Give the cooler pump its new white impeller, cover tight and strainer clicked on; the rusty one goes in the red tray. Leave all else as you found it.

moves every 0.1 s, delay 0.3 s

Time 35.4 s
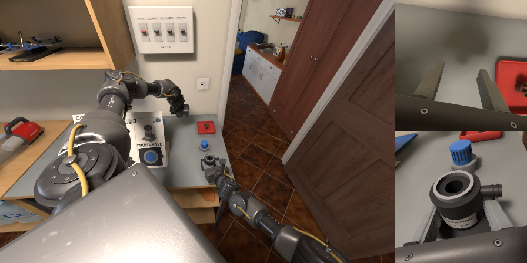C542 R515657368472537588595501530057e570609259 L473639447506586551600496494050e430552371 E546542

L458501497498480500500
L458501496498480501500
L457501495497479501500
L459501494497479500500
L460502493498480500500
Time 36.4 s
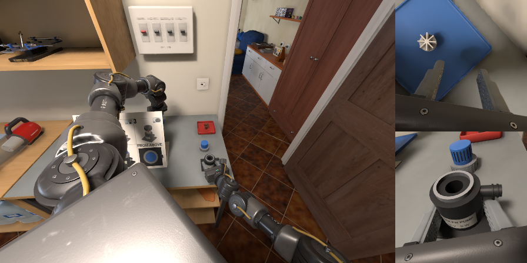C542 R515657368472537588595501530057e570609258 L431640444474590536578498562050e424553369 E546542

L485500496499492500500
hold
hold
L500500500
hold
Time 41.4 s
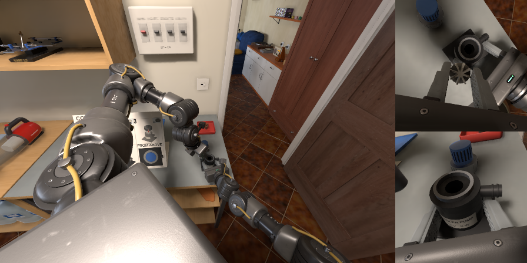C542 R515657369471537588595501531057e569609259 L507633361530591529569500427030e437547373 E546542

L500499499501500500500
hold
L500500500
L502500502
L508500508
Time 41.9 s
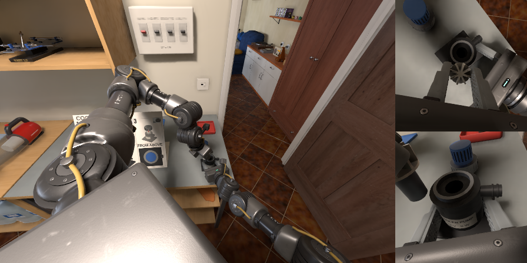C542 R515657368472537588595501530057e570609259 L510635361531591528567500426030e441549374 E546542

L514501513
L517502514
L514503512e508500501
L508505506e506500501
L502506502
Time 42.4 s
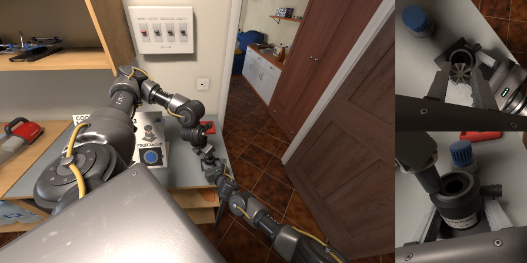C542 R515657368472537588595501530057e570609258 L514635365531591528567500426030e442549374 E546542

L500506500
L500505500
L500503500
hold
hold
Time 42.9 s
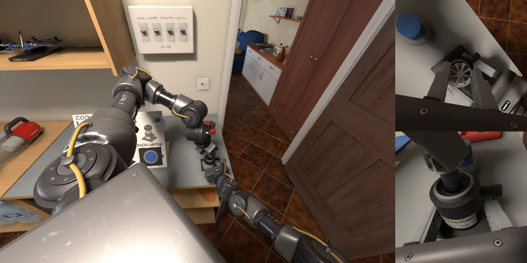C542 R515657368472537588595501530057e570609258 L517638367531591528567500426030e445550374 E546542

L500506499
L500513499
L500516500
L500513500
L500507500
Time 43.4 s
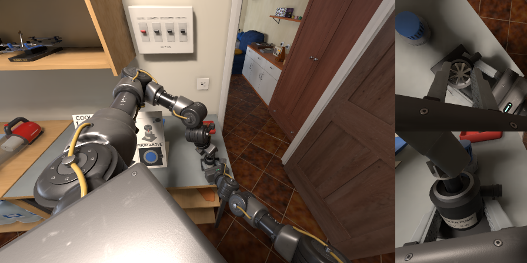C542 R515657368472537588595501530057e570609259 L517640367531591528567500426030e445551375 E546542

hold
L500500499
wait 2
L500500500500500500540
L500500500500500500540
L500500500500500500540
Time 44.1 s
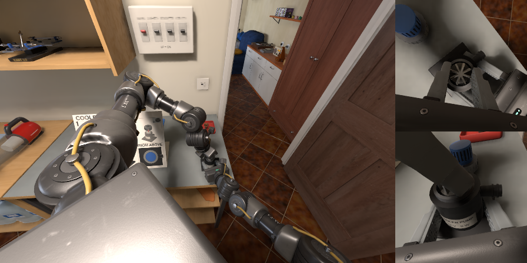C542 R515657368472537588595501530057e570609259 L517645367531591529567500426030e445555374 E546542

L500500500500500500540
L500500500500500500534
hold
hold
hold
L500493500498497500500
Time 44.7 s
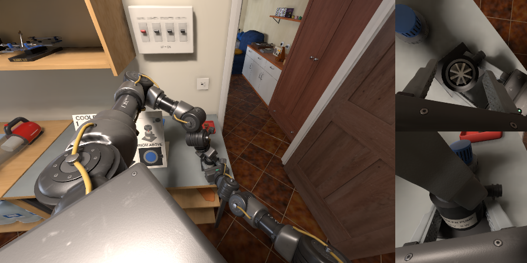C542 R515657368471537588595501530057e570609259 L517645367531591528567500426075e445555374 E546542

L500481502496491499500
L499478506492480496500
L498487511487465494500
L497496514484455492500e502492501
L497499514483451492500
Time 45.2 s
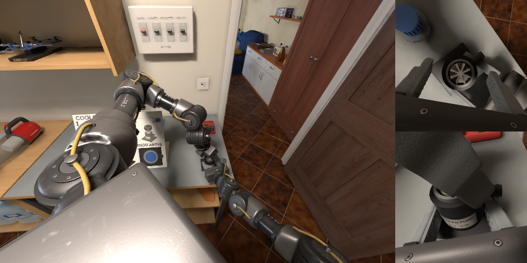C542 R515657368471537588595501531057e570609259 L517641368530591528571498429080e445553375 E546542

L496499515484450493500
L496499515484450493500
L496500514485449494500
L497500514486449494500e505499502
L498500514487449495500e507498501
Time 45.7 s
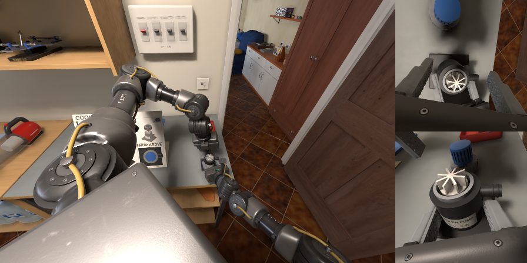C542 R515657368472537588595501530057e570609259 L515637374523595523597477499080e445549374 E546542

L497501514488450496500e506501501
L497501514489449496500e506503502
L497502514489448497500e507502502
L497502514490448498500
L497502514491448499500
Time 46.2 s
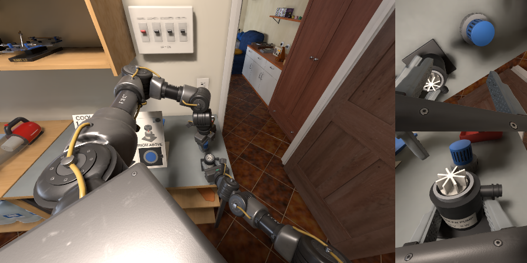C542 R515657368472537588595501530057e570609259 L513638382515598516557478580080e447549375 E546542

L497502514492448499500
L497502514492448500500e511501501
L497502513493448501500e514496501
L498502513494449502500e517491501
L498505512495455502500e515495501
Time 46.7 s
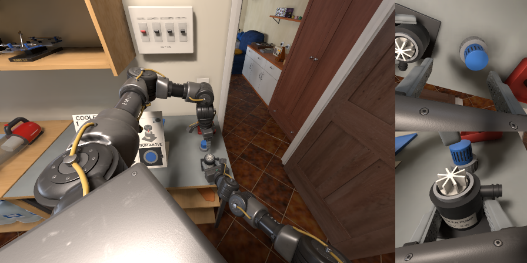C542 R515657368472537588595501530057e570609258 L512639389507599509469494595080e451551375 E546542

L498510510497465502500e512503500
L498511506498478501500e507506501
L499506502e502503500
L500501500500498500500e501500500
Le501501501
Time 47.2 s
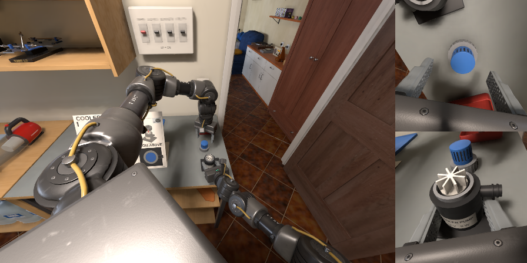C542 R515657368472537588595501530057e569609259 L510642395500600501409500542080e458550375 E546542

hold
hold
L500512500
L499524500
L499531499
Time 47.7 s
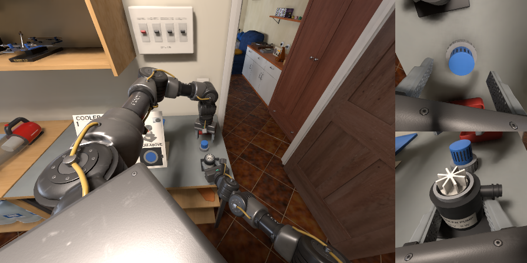C542 R515657368472537588595501530057e570609259 L510644396499600500406500535080e459551375 E546542

L500531500
L500528499
L500522500
L500513500
hold
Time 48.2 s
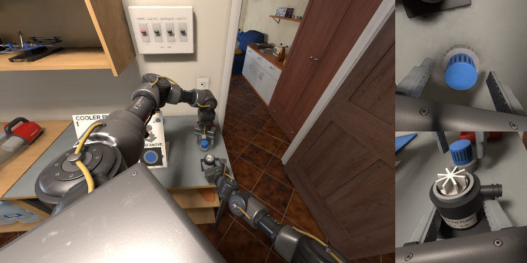C542 R515657368472537588595501530057e570609258 L510655396499600500406500535080e461558375 E546542

hold
hold
hold
L501500500500500500460
L500500500500500500460
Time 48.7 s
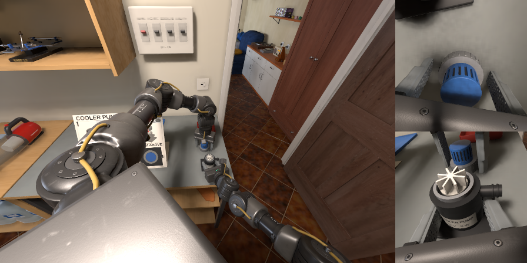C542 R515657368472537588595501530057e570609259 L510661396500600500406500535080e462562375 E546542

L500500499500500500460
L500499500500500500460
L500499500500500500460
L500500500500500500490
L500497499500500500490
L500484499500500500490
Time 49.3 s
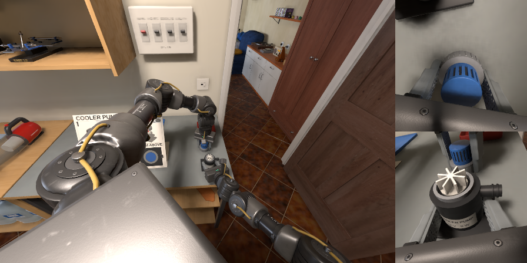C542 R515657368471537588595500530057e570609259 L510661396500600500406500535057e462562375 E546542

L501470498
L503465493500502500500e494477502
L504468487500504500500
L506477483500505500500
L506485481499505500500
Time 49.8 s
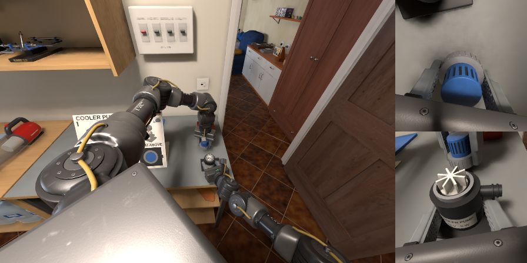C542 R515657368471537588595500531057e570609259 L510655396500600500406500535057e460559375 E546542

L507489481499505500500
L507489481500505500500
L507489481500505500500
L506489481500505500500
L506490480500505500500
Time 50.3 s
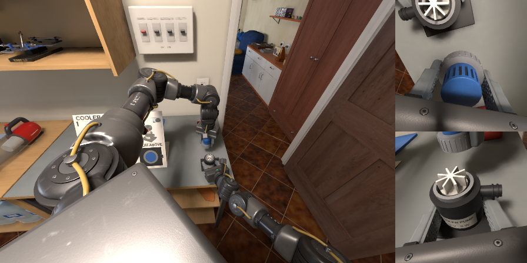C542 R515657368471537588595500530057e570609258 L513644387500600500409500542057e459552375 E546542

L506492480500505500500e506489499
L506494480499505500500e508488499
L505494480499505500500e507491499
L504496483500504500500e504494500
L503496487500503500500e503496500
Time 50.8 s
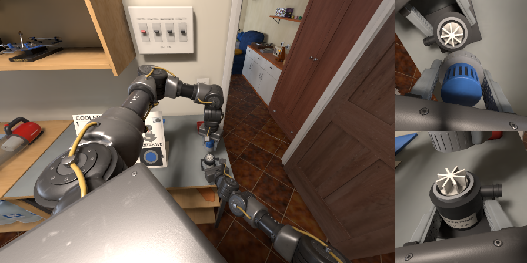C542 R515657368471537588595500531057e570609259 L516639377500600501413500550057e460549375 E546542

hold
hold
hold
L496511492
L492521486
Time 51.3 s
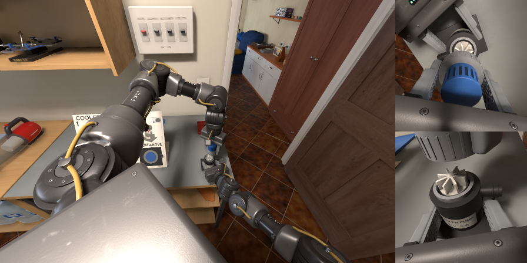C542 R515657368472537588595500530057e570609259 L518637370500600500417500555057e462545375 E546542

L493523489
L497517496500504500500
L500510499500523500500
L500503500500543500500
L500502500500555500500e503494500
